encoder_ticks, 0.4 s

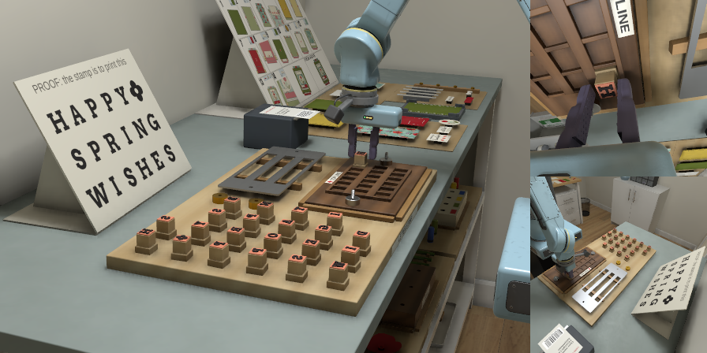R joints 25 32 11 120 -20 33 76, 475 -123 887, 1 0 -100, 100 -1 1, 27. Torso joints 507. Camera 135 1246 1287, 34 -89 -31, -93 -36 2
2335,2408,2172,3417,1824,2424,2913,27,507

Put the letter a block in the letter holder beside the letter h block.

2253,2377,2184,3430,1823,2445,2996,32,507
